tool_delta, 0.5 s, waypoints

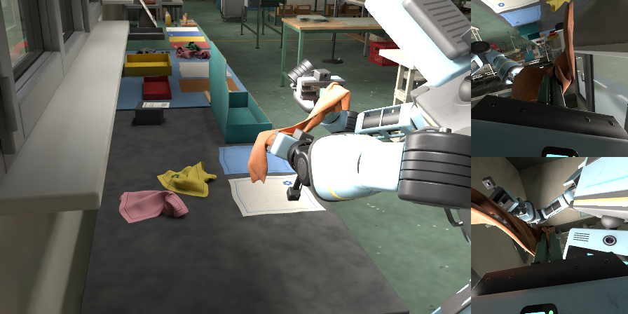R 244 320 1093, 24 3 -97, 97 1 24, 4. L 110 403 1036, -27 12 95, -87 -45 -20, 2. Base. Camera 710, 1 40 92, 100 -2 0

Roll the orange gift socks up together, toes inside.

R475498497494501500496 L507496500500501542498 B500500500
